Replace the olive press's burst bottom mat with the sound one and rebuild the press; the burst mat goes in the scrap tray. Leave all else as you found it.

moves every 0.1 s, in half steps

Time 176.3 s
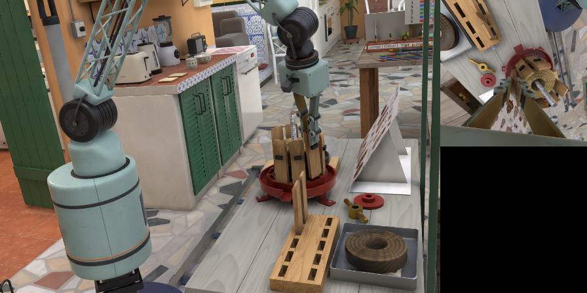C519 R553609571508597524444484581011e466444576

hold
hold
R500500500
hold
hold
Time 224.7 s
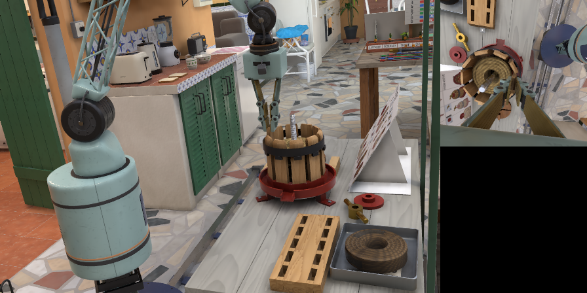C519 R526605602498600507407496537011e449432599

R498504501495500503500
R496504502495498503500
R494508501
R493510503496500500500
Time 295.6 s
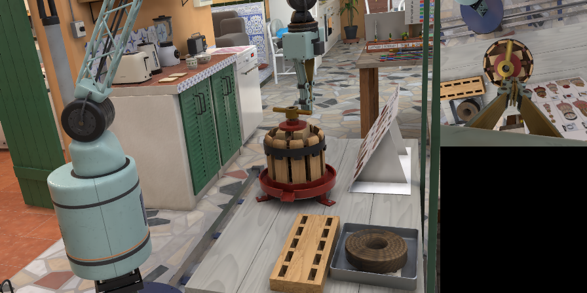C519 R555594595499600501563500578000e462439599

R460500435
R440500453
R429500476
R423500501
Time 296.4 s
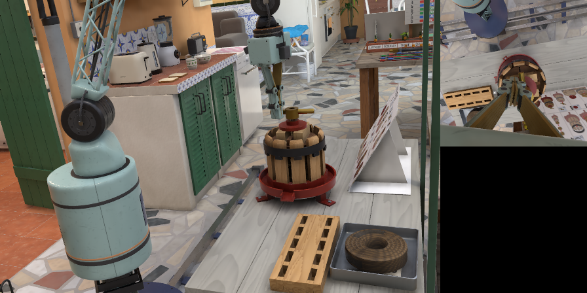C519 R531594598502600499563500578000e443430600

R514502577
R540502565
R560504547
R575502524
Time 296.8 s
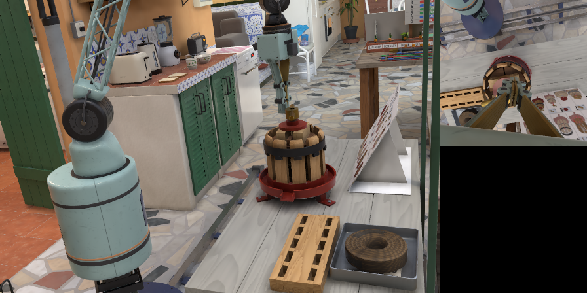C519 R541594610500600498563502578000e449433606

R577502499
R571502471
R558502449
R538502431
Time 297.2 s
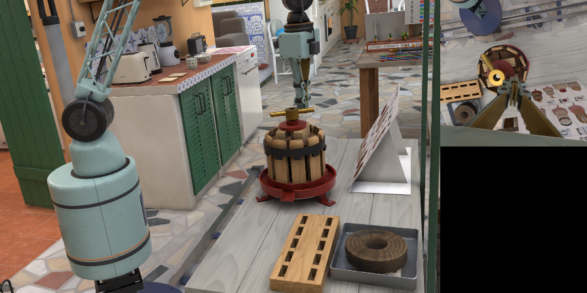C519 R555595603498600500563501578000e461438604

R513502423
R485502425
R460502435
R440500453
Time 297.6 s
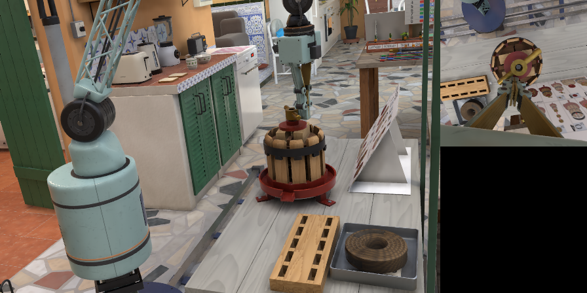C519 R550595588500600501563499578000e460438596

R426498475
R424498503
R429500527
R441500552
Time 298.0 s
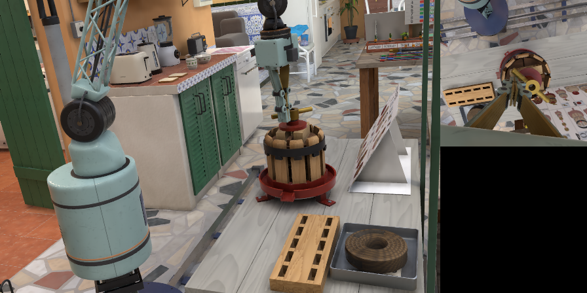C519 R535595590502600500563499578000e447432596

R463500566
R489500576
R515502575
R542504566
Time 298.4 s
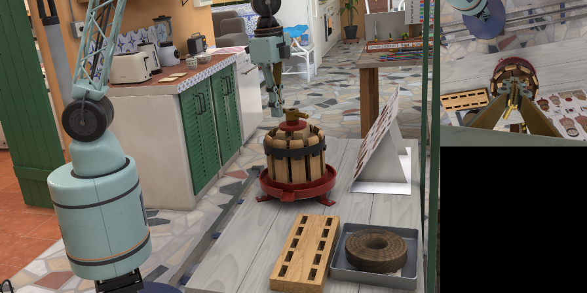C519 R534595606501600498563501578000e445430603

R561502549
R575502524
R577502499
R573504472
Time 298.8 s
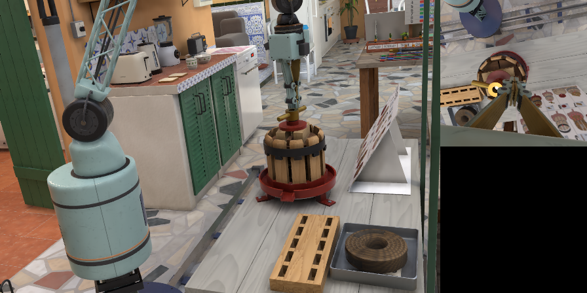C519 R549596610499600499563502578000e457436606

R557502462
R528502476
R506500493
hold
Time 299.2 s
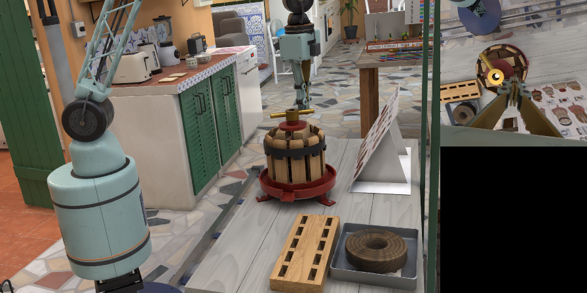C519 R555596605499600500563500578000e462439603

hold
R506500466
R511500433
R494500421
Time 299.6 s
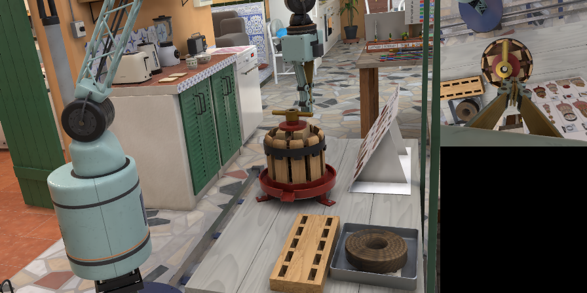C519 R556596596500600500563500578000e462439600

R470502430
R446500446
R428502465
R422498494
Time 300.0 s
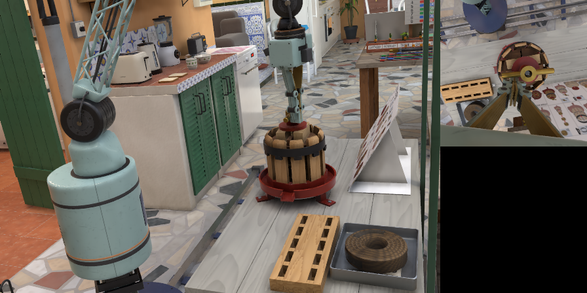C519 R543596586501600501563499578000e455435595

R425500520
R437500545
R456500561
R479502567
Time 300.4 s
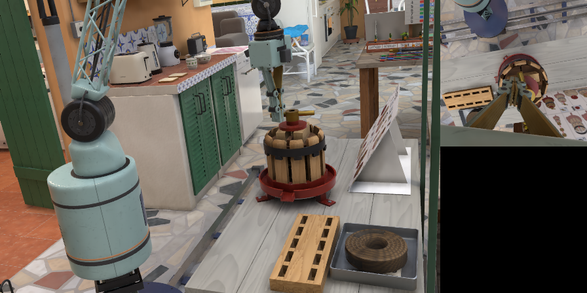C519 R531596596502600499563500578000e445430599

R496500562
R509502547
R513502532
R511502519
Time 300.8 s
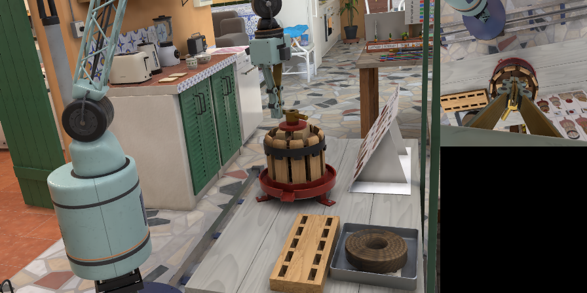C519 R533597605500600499563501578000e446431604

R508500512
hold
hold
hold
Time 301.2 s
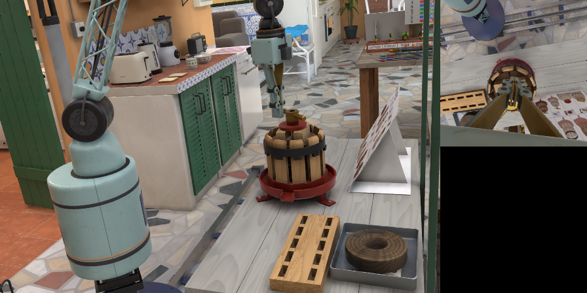C519 R533596606500600500563500578000e447431604

R503500501
R505500506
R509500509
R509500509
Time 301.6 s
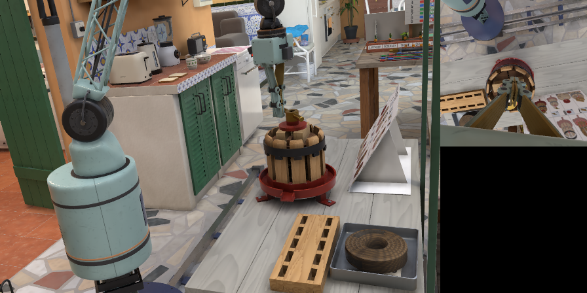C519 R534596608500600500563500578000e447432604

R508500507
R508500507
R510500507
R510500507
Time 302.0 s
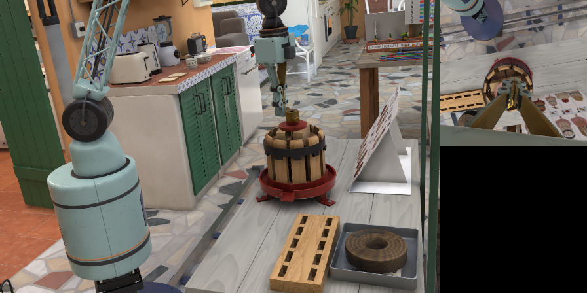C519 R536596609500600500563500578000e449432605

R510500507
R511500506
R511500506
R511500506
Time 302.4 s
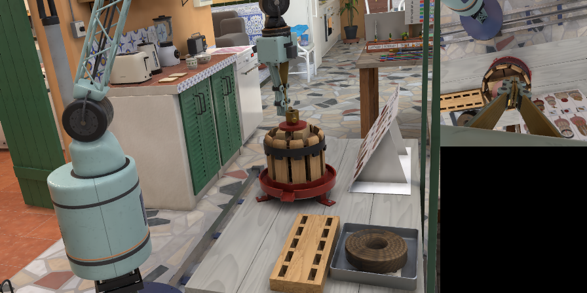C519 R538596610500600500563501578000e450433606

R514500507
R516500506
R517500503
R500500500500500500500
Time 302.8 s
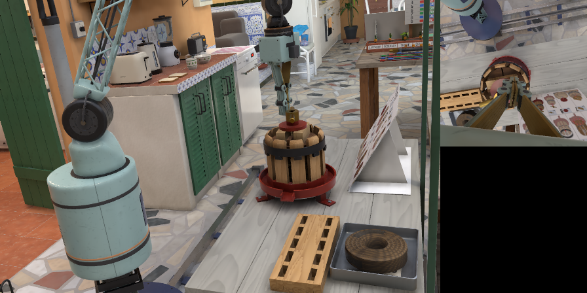C519 R540596611499600500563501578000e452434606

hold
hold
hold
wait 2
R488500493501500497500
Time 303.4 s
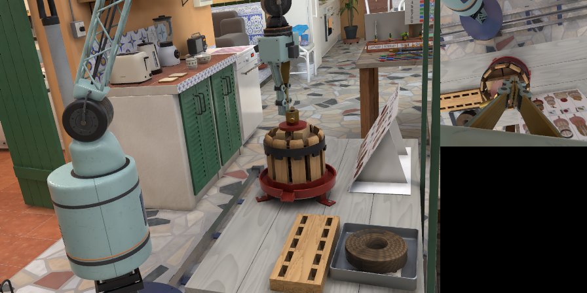C519 R539596611499600499563501578000e451433606

R474498483
R474482483
R487466491502500499540
R493446494500500500540
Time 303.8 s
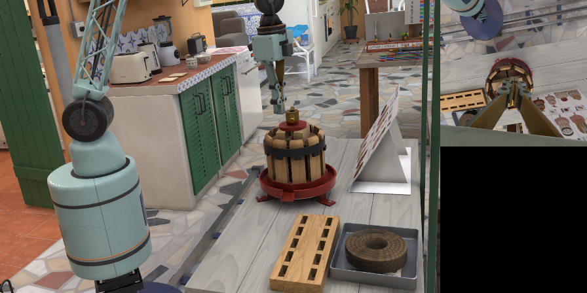C519 R535593608501600501563499578000e445430604

R498430490501500502540
R501420469501500502540
R501416442499500503540
R501422422499500503540
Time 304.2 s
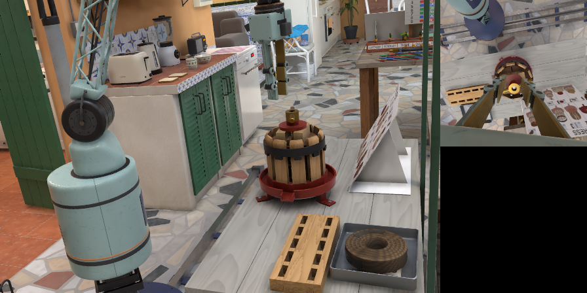C519 R535575601502600501563498578052e434426601

R502432411499500503540
R502442411498500501540
R501452422498500501540
R501468442496500502540
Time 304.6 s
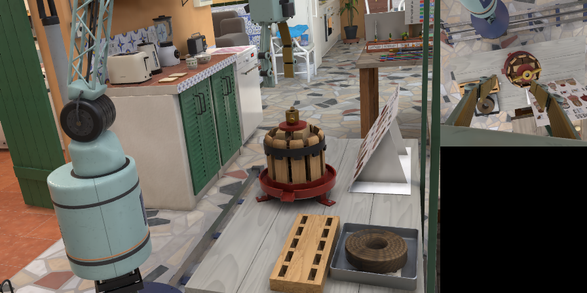C519 R535562583502600502562497578110e429425595

R503482459496500502540
R501492479496500502540
R501498493496500502537
hold
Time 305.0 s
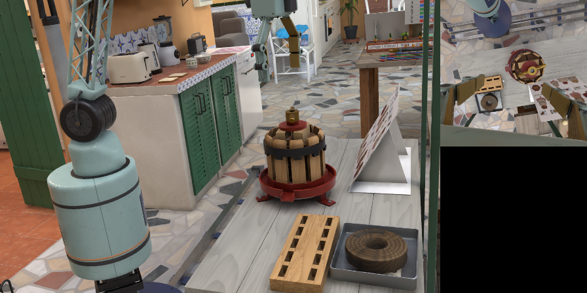C519 R535559577501600502562498578167e429425594

hold
hold
hold
hold
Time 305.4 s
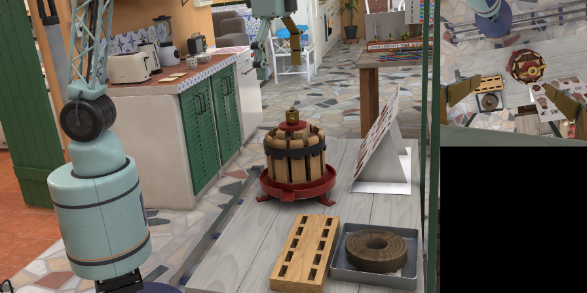C519 R535559577501600501562499578176e429425594

hold
hold
hold
hold
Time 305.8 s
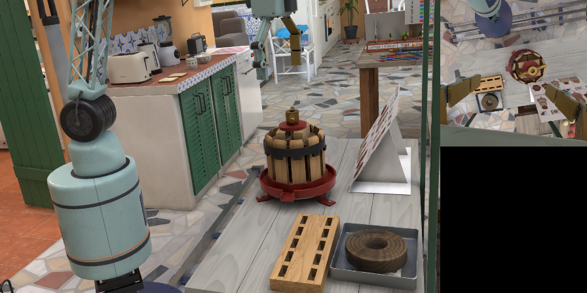C519 R535559577501600501562499578176e429425594

hold
hold
hold
hold
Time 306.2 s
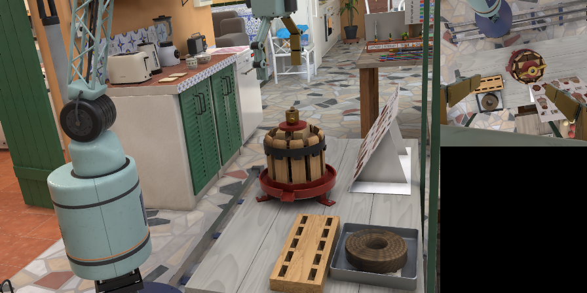C519 R535559577501600501562499578176e429425594

done
